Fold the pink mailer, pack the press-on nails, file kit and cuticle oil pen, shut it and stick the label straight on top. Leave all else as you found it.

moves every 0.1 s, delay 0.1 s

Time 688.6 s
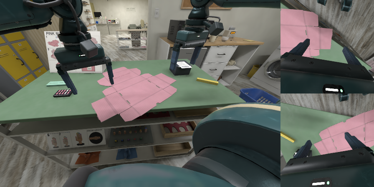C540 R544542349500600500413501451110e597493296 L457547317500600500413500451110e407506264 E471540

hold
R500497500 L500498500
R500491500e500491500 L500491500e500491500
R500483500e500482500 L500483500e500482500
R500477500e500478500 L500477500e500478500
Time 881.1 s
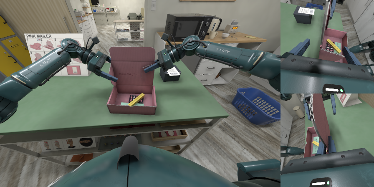C545 R503561356415553503501497600009e603534302 L470560353585553500498503400110e391550288 E495544

L508460493500500502500
L516462496501499508500
L524473497503498520500
L527483497504498529500
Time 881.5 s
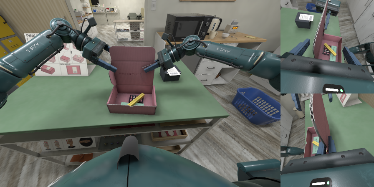C545 R503560356415553503501497600009e603534302 L475546350579561501499504400110e395537292 E495544

L528486498504497532500
L527488498504497533500
L527492496505497532500
L526494495505497532500
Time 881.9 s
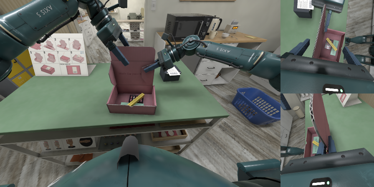C545 R503561356415553503501497600009e603534302 L489539349536593509499510401110e415515300 E495544

L526495495504497532500
L521496492504498526500
L510499484505499513500
L501503478506499503500
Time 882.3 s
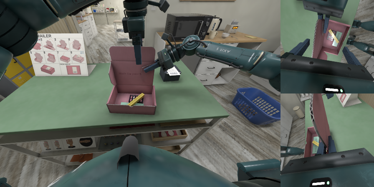C545 R503561356415553503502497600009e602534302 L498538345500599516498516401110e435504300 E495544

L497507477506500499500
L499511477506501499500
L500517478506500499500
L500522480505500500500e486501498
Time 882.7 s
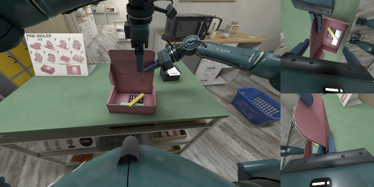C545 R503561355415553503500496600009e603534302 L497541337500597525498525403110e427504298 E495544

L500527484503501500500
L500529490503501500500
L501530496503500499500
L501527500502500499500
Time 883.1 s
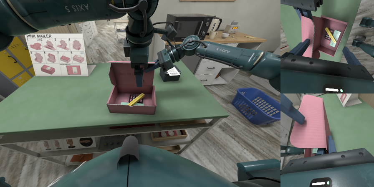C545 R503561356415553503501496600009e603534302 L497551331500594534498534406110e423506299 E495544

L501523504501501500500
L501517505500501500500
L501513504500500500500
L500510504500500500500
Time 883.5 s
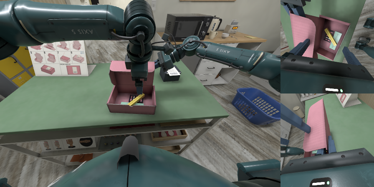C545 R504561356415552503501496600009e603534302 L497559332501592538498538408110e423508300 E495544

hold
L500506502
hold
hold
R500500499499500499540 L500487502497501500460
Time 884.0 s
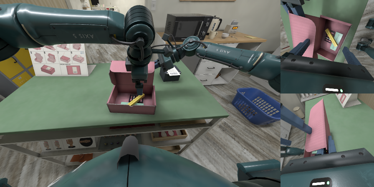C545 R504561356415552503501496600009e603534302 L497559333501592540499540408110e423509300 E495544

R500500499499500499540 L500467503497501500460
R499500499500500499540 L501457506497500500460
R500500499500500499540 L501458511496500501460
R504501497500501499540 L501462519497500500462
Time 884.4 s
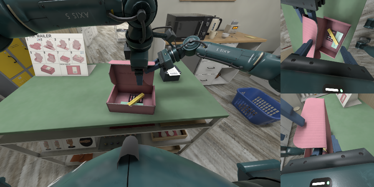C545 R503561356415552503501496600037e603534302 L497545334501593537498537407084e425503297 E495544

R507501494500501499540 L501467526498500500500
R506501493500501500540 L501476533
R504501493 L502487539
R505502492 L504500543
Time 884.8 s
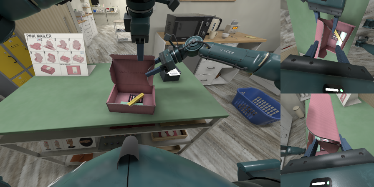C545 R506561353415553504502496600073e606534299 L498533347501594534498534406050e433501298 E495544

R509502491 L506508541
R520502491 L504508525
R530503492
R538505497
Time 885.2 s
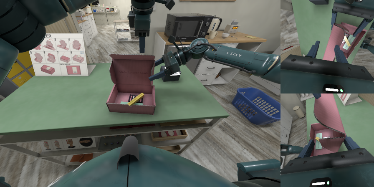C545 R514562349415553504503496600090e612535293 L499535360500594534498534406050e440504300 E495544

R541510503e513503484 L500500500
R537518515499500496500
R528524525499500492500
R516525533500500492500
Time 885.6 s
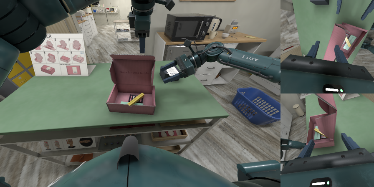C545 R529568354417556504502497600090e615537290 L499535360500594534498534406050e440504300 E495544

R508522535500500495500
R502512523500500497500
R500504508
hold
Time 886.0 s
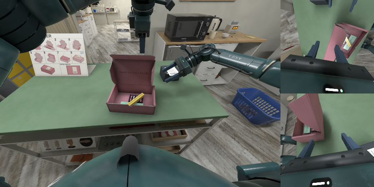C545 R532575365421561503502497600090e609538296 L499535360500594534498534406050e440504299 E495544

hold
R497506504499510499460
R494512507498519499460
R493514507498522499460
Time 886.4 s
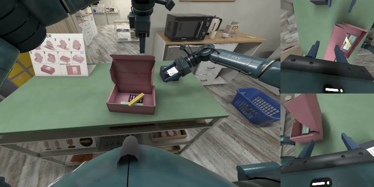C545 R531578366423563514516498599080e611538295 L499535360500594534498534406050e440504300 E495544

R494514506498520498460
R491511504498511499460
R487509501499502500460
R485508500500498500460
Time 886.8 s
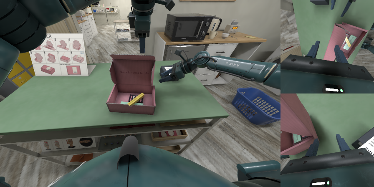C545 R527582368428564526534500594049e610537295 L499535360500594534498534406050e440504300 E495544

R485508499500497500460 L501502501500501500500
R486507499500496500465 L506511503500503500500
R485507499500496500500 L509520502500505500500
R479509497500493500500e487501512 L506519489500504500500
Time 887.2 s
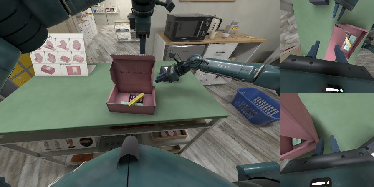C545 R521586368427564522529500596013e607539299 L501538361501594534495534406050e441506301 E495544

R472509493500489500500 L500514473
R469509491500486500500 L497512465e476496497
R471509490500487500500 L497513465
R481507489500492500500 L497516467
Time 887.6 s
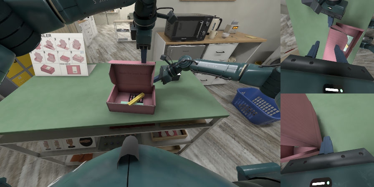C545 R509590365424564509512500599000e598541305 L501544350502594535493535407050e431506300 E495544

R490503488 L497519469
R496501492 L497522471
L498524475
L498524483
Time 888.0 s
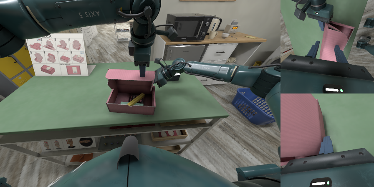C545 R505591361424564506508500600000e598542305 L500553336502594535493535407050e426508300 E495544

L499521492
L500518498
L500516500
L500515502
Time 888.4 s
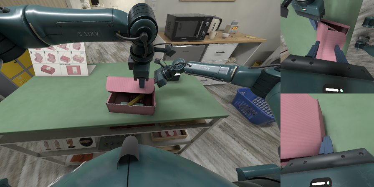C545 R505591361424564506508500600000e598542305 L500562333502594534493534406050e425511301 E495544

L500514504
L500512505
L500511505
R500500500 L501510503
